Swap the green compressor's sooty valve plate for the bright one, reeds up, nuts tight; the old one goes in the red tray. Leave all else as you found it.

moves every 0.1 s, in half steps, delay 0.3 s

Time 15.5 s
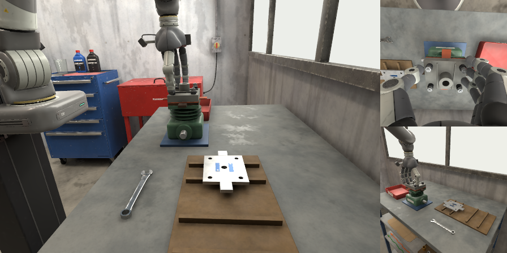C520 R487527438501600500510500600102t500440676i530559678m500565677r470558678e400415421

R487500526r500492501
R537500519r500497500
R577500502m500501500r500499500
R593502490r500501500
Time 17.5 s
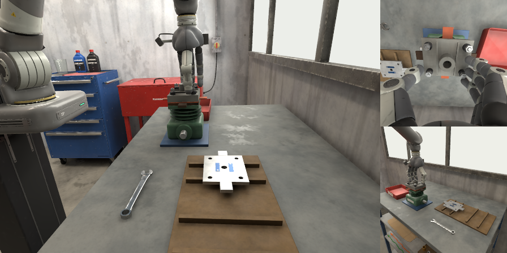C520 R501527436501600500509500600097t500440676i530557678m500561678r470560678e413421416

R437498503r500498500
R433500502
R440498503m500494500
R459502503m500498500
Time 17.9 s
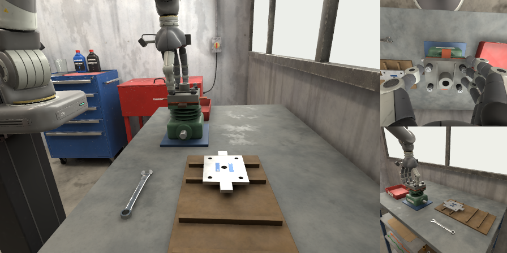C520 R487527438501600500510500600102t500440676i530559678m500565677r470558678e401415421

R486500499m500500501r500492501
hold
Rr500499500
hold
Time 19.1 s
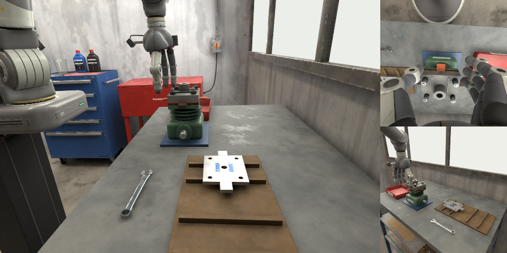C520 R480527443500600500509500600096t500439676i530558678m500558679r470558678e392413426

R596502497
R593500492t500502500
R597498489
R579502492t500507500
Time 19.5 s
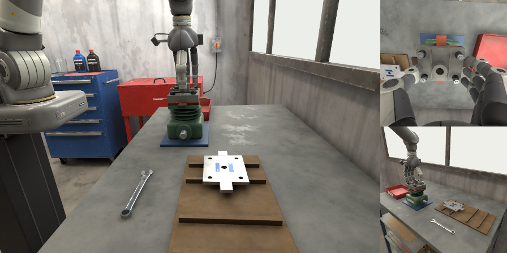C520 R501527441499600500509500600096t500439676i530558678m500558679r470558678e410419418

R535502476t500503500
R489496472t500501500
R458496486
R442498504
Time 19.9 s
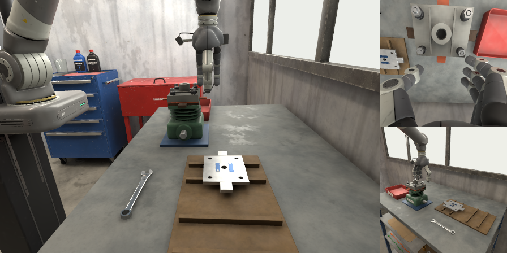C520 R519528438499600500509500600095t500440676i530558678m500558679r470558678e426429416

R432500504
R433498502i500493501
R435500502i500498500
R435500502m500492500
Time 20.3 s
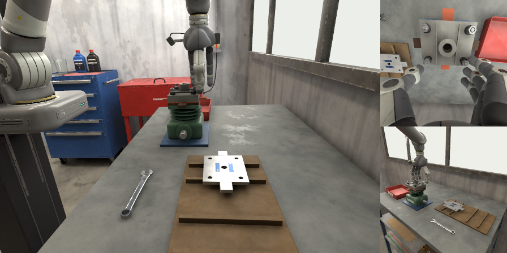C520 R509527436500600500509500600095t500440676i530561678m500558679r470558678e420425415

R434500506
R428500503m500499499r500491500
R435498500i500494501
R432502504i500498500m500496500r500499500
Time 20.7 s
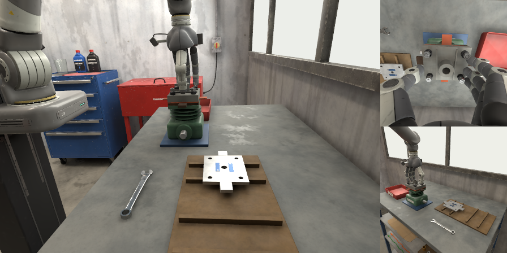C520 R496527438501600500510500600095t500440676i530563678m500558678r470564678e408418418

R435500502m500492501
R445502512m500497501
R469498523i500501500r500491500
R514498525r500496500
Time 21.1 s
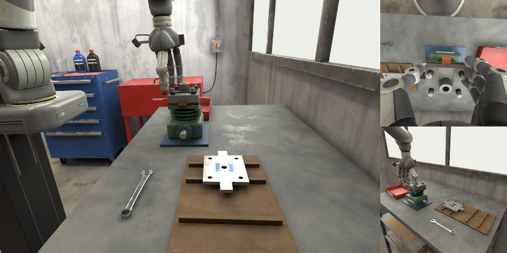C520 R484527438501600500510500600097t500440676i530558678m500560677r470560678e396414423

R559502511m500501500r500499500
R586502495e585528454
R593502490
R603498492
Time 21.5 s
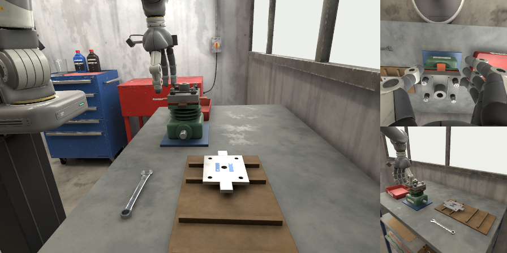C520 R480527442501600500509500600095t500440676i530558678m500558678r470558678e392413426

R598502497t500505500
R593500492t500502500
R597496491
R578502494t500507501
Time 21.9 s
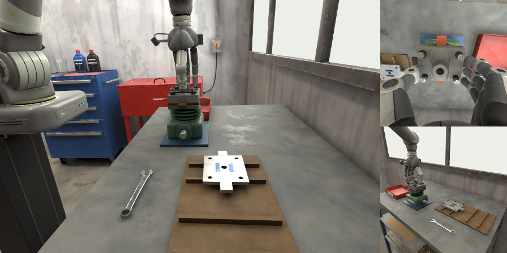C520 R501527441499600500509500600096t500439676i530558678m500558678r470558678e411420417

R535502476t500502500
R489496472
R457496488
R444498504
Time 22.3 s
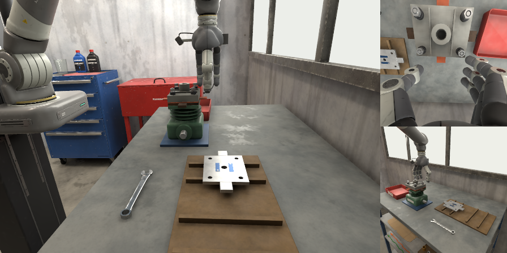C520 R518528438499600500509500600095t500440676i530558678m500558678r470558678e426429415

R432500504i500493500
R435498500i500493501
R437502503i500498500m500495500
R436500505m500491500
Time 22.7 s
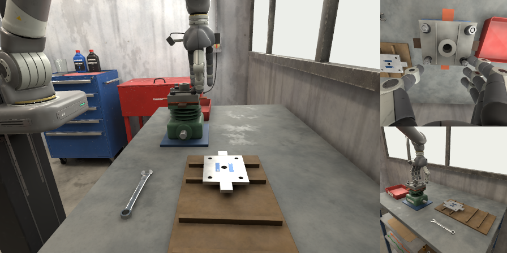C520 R509527436500600500509500600095t500440676i530561678m500558678r470558678e420425414

R434500506i500501500m500496500
R427500501m500499500r500492501
R433498500i500494500m500501500
R432502506i500498500r500499500
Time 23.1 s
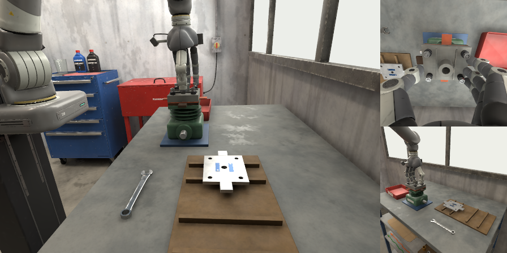C520 R497527438501600500510500600094t500440676i530563678m500557678r470563677e409419417

R435500502m500492500
R447500503
R474498497m500499500r500492500
R496500499r500495500
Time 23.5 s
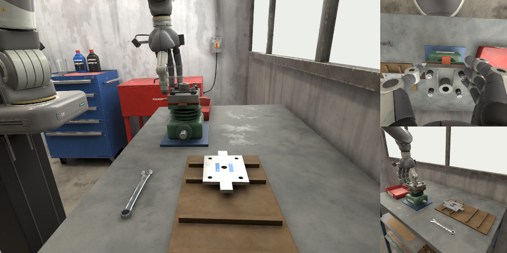C520 R483527438501600500510500600096t500440675i530558678m500560678r470564678e396414423

Rr500499500
hold
R500498500
R502484500
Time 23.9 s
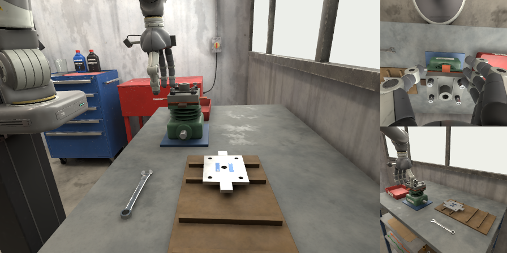C520 R477527438500600500509500600095t500440676i530558678m500558678r470557678e390412426

R502470500500504500500
R514466499500534500500
R531472495500568502500
R540484495502584502500
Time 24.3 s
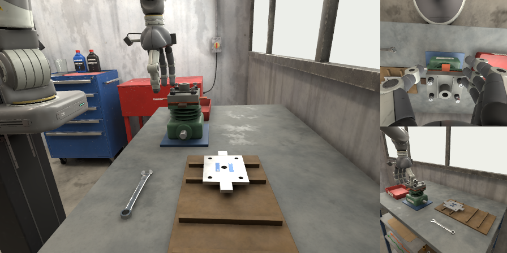C520 R478525438500600500509500600095t500440676i530558678m500558678r470558678e390412426

R539494497500588500500
R539498497500590500500
R541500495500592500500
R541502495500592498500
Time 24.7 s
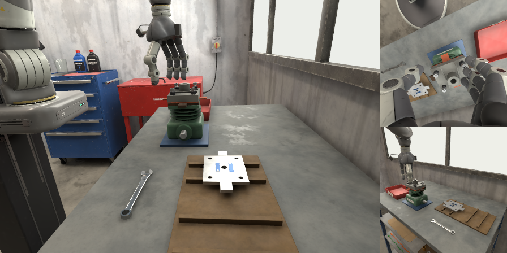C520 R484519437499600500558500582095t500440676i530558678m500558678r470558678e393413425

R541500497500592498500e535512488
R541500497500594500500
R541502495500594500500
R541502495500596498500
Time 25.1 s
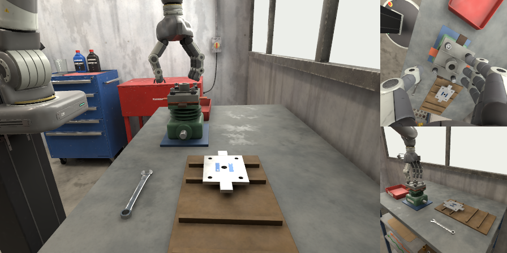C520 R493520437500600500597500524095t500440676i530558678m500558678r470558678e401415423

R541500497500596498500
R543500496500596500500
R545500496500598500500
R543502496498600500500
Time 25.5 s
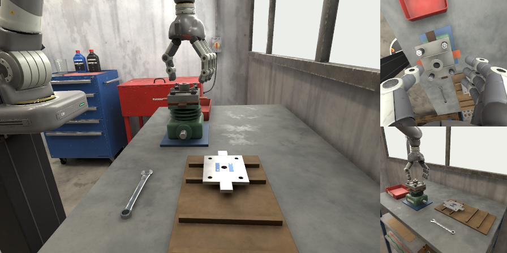C520 R502520436500600500592500460095t500440676i530558678m500558678r470558678e409419422

R541504495498596500500
R539510497500588498500
R529518497500564498500e524514500
R513524498500530498500
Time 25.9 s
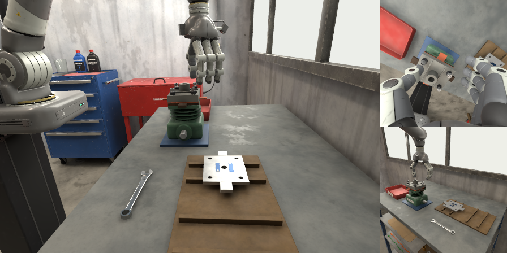C520 R513520435499600500530500405095t500440676i530558678m500558678r470558678e418422424

R502522498
hold
hold
hold
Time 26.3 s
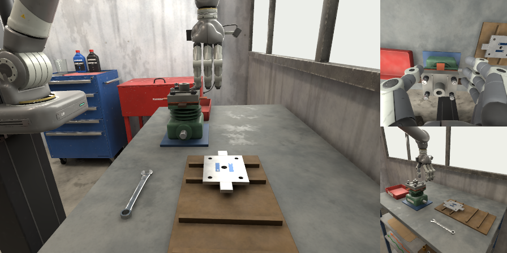C520 R518524434500600500491500400095t500440676i530558678m500558678r470558678e424426424

hold
R502508500
R496514501
R462512505
R424502507
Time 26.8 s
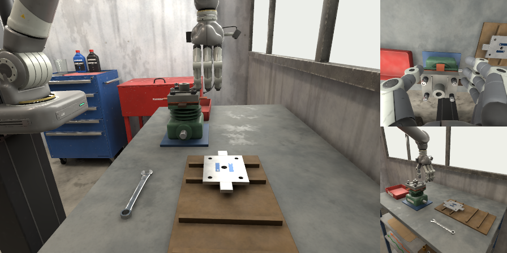C520 R518525434500600500492500400095t500440676i530558678m500558678r470558678e424426424

R405496507
R405498507
R402502501t500507501
R406498505500500502500t500503500
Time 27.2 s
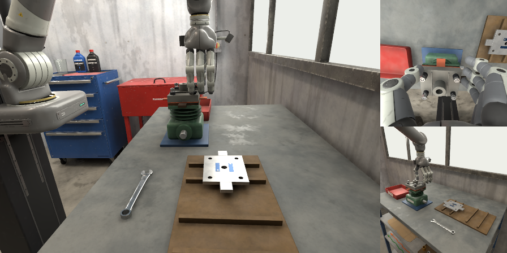C520 R510527435501600500492500400095t500439676i530558678m500558678r470558678e417422425

R409500510t500501500
R406502505
R444498516
R488500530
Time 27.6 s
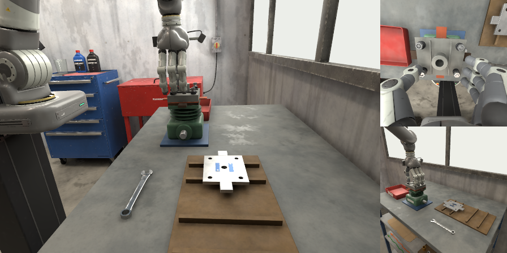C520 R492527437502600501491501400098t500437676i530558678m500558678r470558678e399415428

R529502521
R552500503
R564500493
R572500497
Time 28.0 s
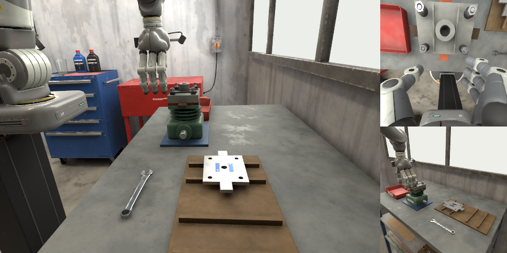C520 R477527441501600500491500400096t500439675i530558678m500558678r470558678e389412430

R563502497
R563498497
R563500497m500493500
R568498496m500498500
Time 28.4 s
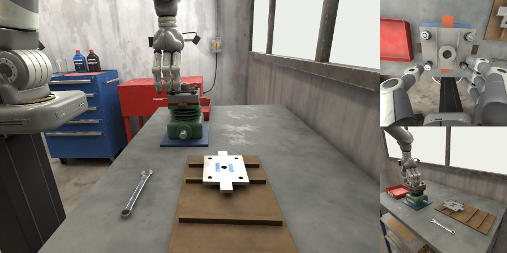C520 R489527441499600500490500401101t500439675i530559678m500564677r470558678e401415428

R567500500r500493501
R563500497r500498501e551526489
R568498496m500494501e551528489
R560502495m500493501e546528492
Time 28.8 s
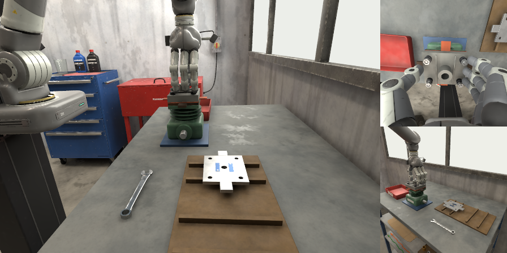C520 R502527440500600500490500400095t500440675i530561678m500557678r470560678e412420427

R544498483m500498500
R511500474r500493500
R463498481m500501500
R423498496r500500499
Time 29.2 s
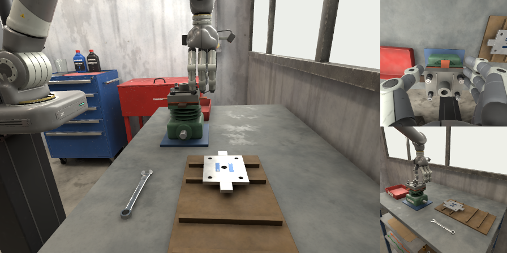C520 R516527438500600500490500400095t500440675i530558678m500558678r470564678e424426425

R407498508r500501500
R407498510r500501500
R402500501t500506501
R406498505
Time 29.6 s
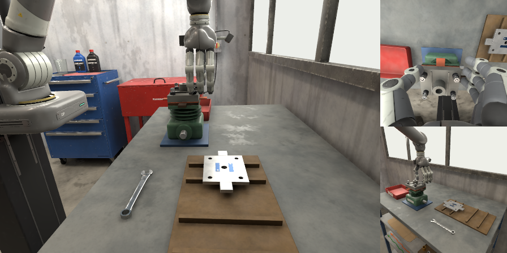C520 R509527435500600500491500400095t500439675i530558678m500558678r470557678e418422425

R409500510
R408502506
R444498516
R488500530
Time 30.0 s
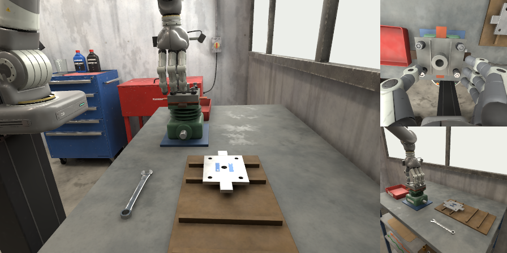C520 R489527438502600500490501400101t500433675i530558678m500558678r470558678e399415428

R529502521
R552500503
R564500493
R567500498i500493501
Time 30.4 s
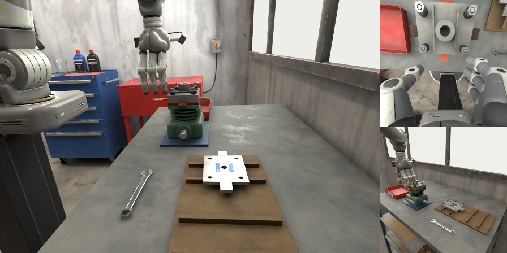C520 R477527441501600500491500400095t500440676i530558678m500558678r470558678e389412430

R562500497
R566498496i500499500m500494500
R563502497m500494500
R568498496m500498500
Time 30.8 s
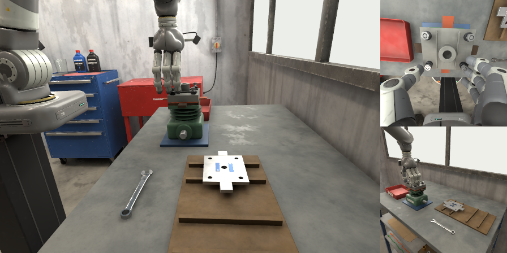C520 R488527441499600500490500401101t500440676i530559678m500564678r470558678e401415428

R569498500r500493500e551524489
R563500497r500497500e551526489
R566498496r500499500e548526492
R559502498m500494500
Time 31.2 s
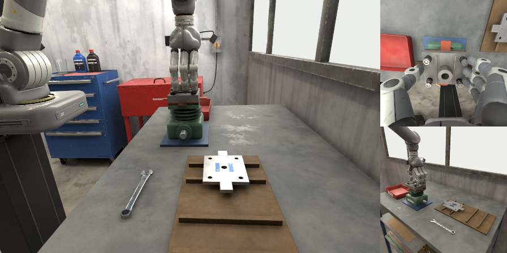C520 R500527439500600500490500400095t500440676i530563678m500558678r470562678e412420427

R540498501m500498500
Rm500500501r500492501
R500498500m500501500r500495500
Rr500496500
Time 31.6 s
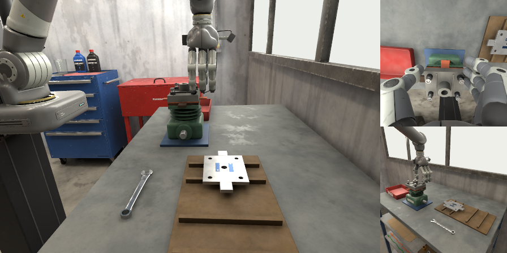C520 R516527438500600500490500400095t500440676i530558678m500558678r470565677e424426425

R500500498
R501500484
R495498471r500498501
R463500481r500501500
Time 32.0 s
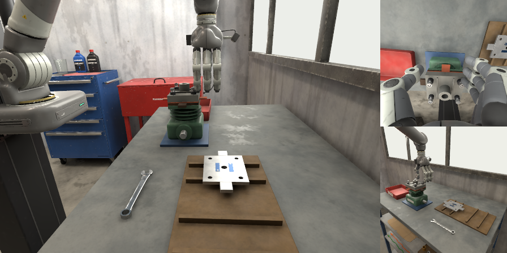C520 R518527439500600500491500400095t500440676i530558678m500558678r470558678e425426425

R425500499r500502500
R407496510
R407498508
R405500499r500501500
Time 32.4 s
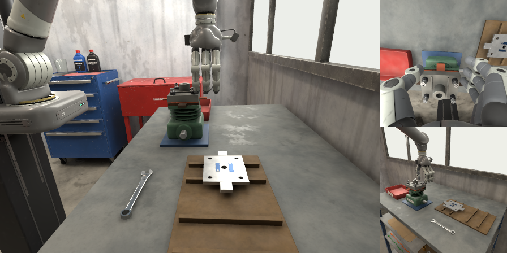C520 R514527435500600500491500400095t500440676i530558678m500558678r470556678e422424424

R406500505t500502500
R406500512
R405502507t500507500
R444498516
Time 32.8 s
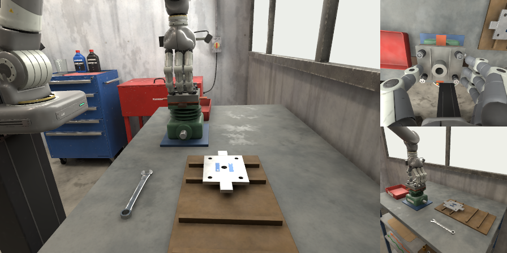C520 R494527436501600500491500400096t500439676i530558678m500558678r470557678e404416427

R489500528
R529502521
R552500503
R562500493
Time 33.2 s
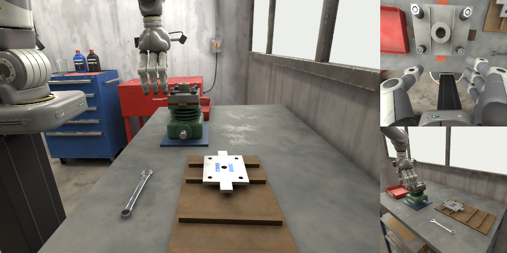C520 R476527439501600500491500400096t500439676i530558678m500558678r470558678e389412430

R568500496
R563500497i500496500
R565498498i500499500m500494501
R563502497m500493501
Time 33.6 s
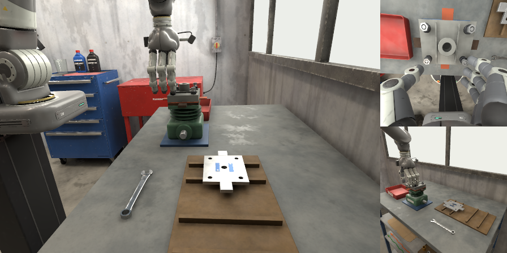C520 R485527441500600500490500400095t500440676i530561678m500558678r470558678e398414429

R568498496m500498500e551522487
R569498500r500492500e551524487
R563500497i500496500r500497500e550526491
R567498498i500499500r500499500
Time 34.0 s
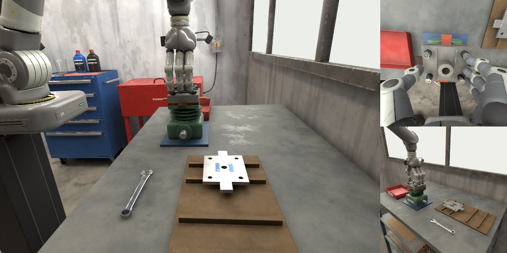C520 R498527440499600500490500401095t500440676i530562678m500558678r470564678e410418427

R560502495m500494500r500501500
R546498482m500498500
R513502474r500492500
R463498481r500497500
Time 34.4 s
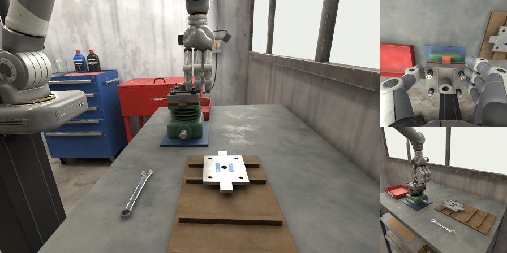C520 R512527439499600500490500401096t500440676i530558678m500559678r470563677e421424425

R423496498
R407498508
R405500507
R403500499
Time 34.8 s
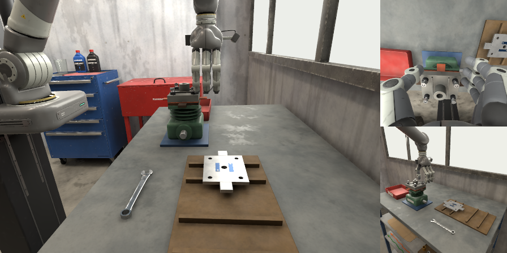C520 R515527435500600500491500400095t500440676i530558678m500558678r470558678e422425424

R406498505r500501500
R408500512
R405502507
R444498516
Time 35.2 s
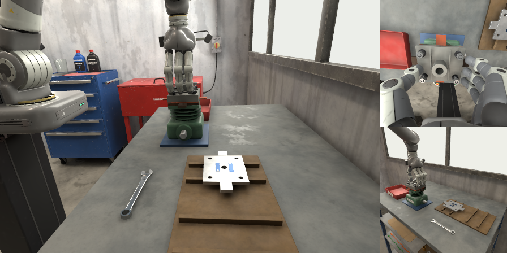C520 R494527436501600500491500400095t500439676i530558678m500558678r470558678e404416426

R489500528
R529502521
R550500503
R562500493
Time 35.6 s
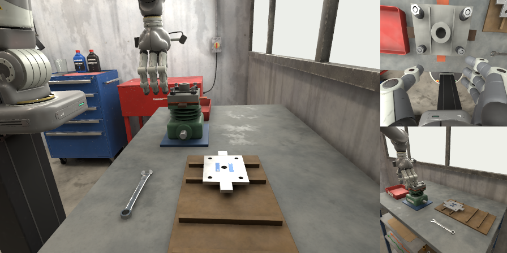C520 R476527439501600500491500400095t500439676i530558678m500558678r470558678e389412430

R570500496i500494500
R563502497
R565498498m500494501
R563500497m500494501
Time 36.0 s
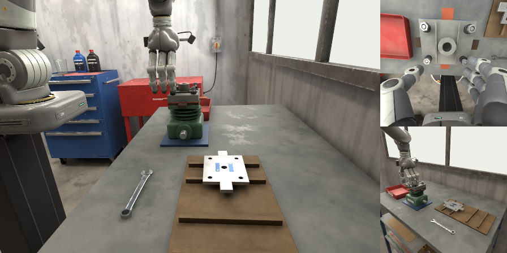C520 R485527441500600500490500400095t500440676i530561678m500558678r470558678e398414428

R568498496i500500501m500498501r500495501e551522487
R569498500i500495501r500492501e551524487
R563502497m500501500r500497501e550526491
R563498499i500499500m500494500r500499500
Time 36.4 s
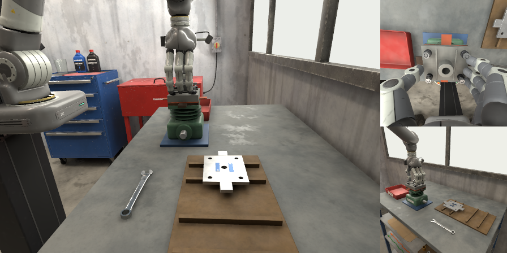C520 R498527440499600500490500401095t500440676i530562677m500558678r470564677e410418427

R557500498m500495500
R539498499m500499500
Rr500492500
hold
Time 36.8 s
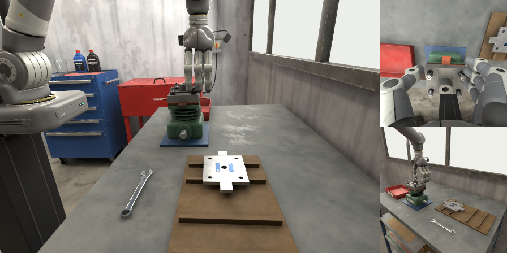C520 R511527439499600500491500400097t500440676i530558678m500560678r470559678e421424425

hold
hold
R503500484
R497500471
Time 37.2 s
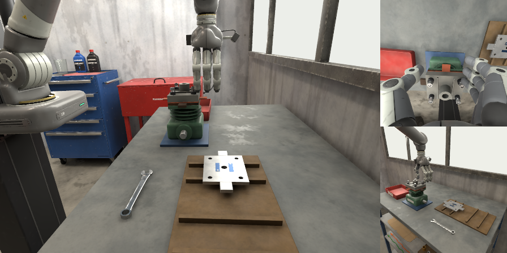C520 R517527439500600500491500400095t500440676i530558678m500558678r470558678e425426424

R463500479r500500501
R425498499r500501500
R407496510
R405498507r500501500
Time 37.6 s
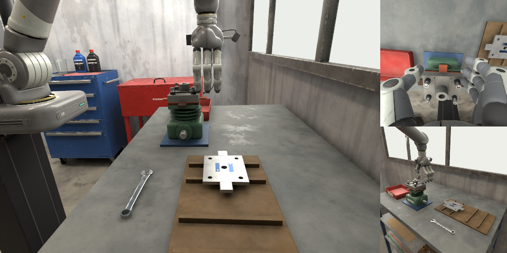C520 R517527436500600500491500400095t500440676i530558678m500558678r470557678e424426423

R405502499
R408500506
R409500510
R406502505
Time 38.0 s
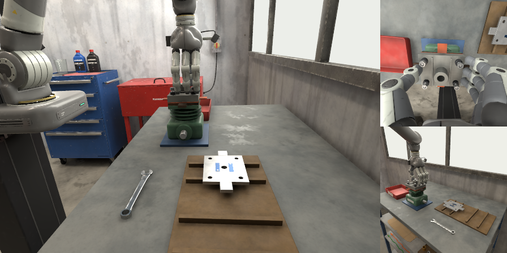C520 R499527436501600500491500400097t500438676i530558678m500558678r470557678e409418425

R444498516
R488500530
R529502521
R550500503
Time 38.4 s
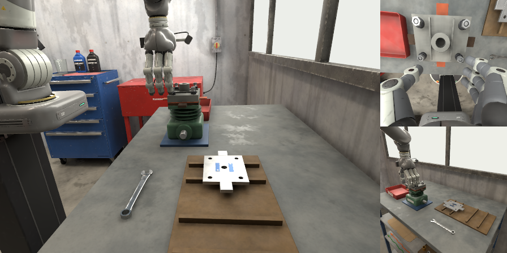C520 R479527438501600500491500400096t500439676i530558678m500558678r470558678e391412429

R562500493
R567500498
R563500497i500497500
R565498498m500494500
